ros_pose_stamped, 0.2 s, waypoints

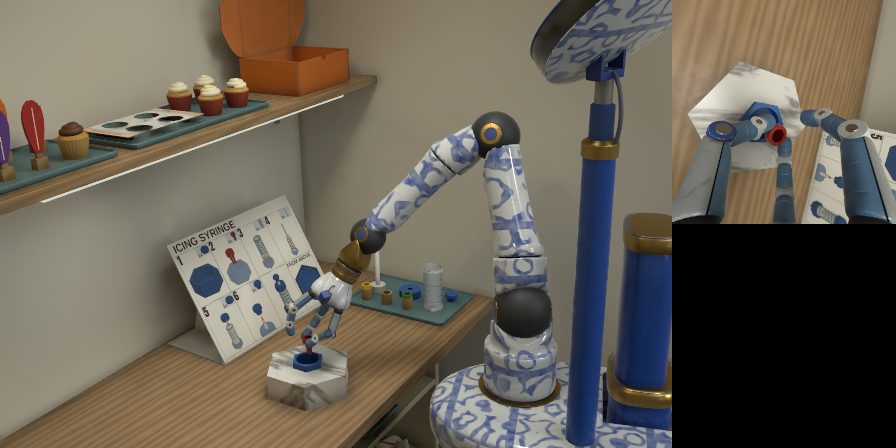R 504 10 124, 50 30 -82, 79 -53 29, 32, tips 0 -20 146, 26 15 147, -19 12 149. Camera -40 1457 940, 29 -89 -35, -96 -29 -4
pose: {position: {x: 0.5040, y: 0.0103, z: 0.1242}, orientation: {x: -0.821, y: -0.484, z: -0.304, w: 0.001}}
gripper: {position: 0.0322}
thumb: {thumb_x: 0.0000, thumb_y: -0.0200, thumb_z: 0.1459}
index: {index_x: 0.0258, index_y: 0.0150, index_z: 0.1465}
middle: {middle_x: -0.0190, middle_y: 0.0120, middle_z: 0.1492}

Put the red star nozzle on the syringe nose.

pose: {position: {x: 0.5055, y: 0.0124, z: 0.1211}, orientation: {x: -0.817, y: -0.486, z: -0.309, w: -0.010}}
gripper: {position: 0.0284}
thumb: {thumb_x: 0.0000, thumb_y: -0.0180, thumb_z: 0.1449}
index: {index_x: 0.0261, index_y: 0.0152, index_z: 0.1466}
middle: {middle_x: -0.0164, middle_y: 0.0089, middle_z: 0.1479}
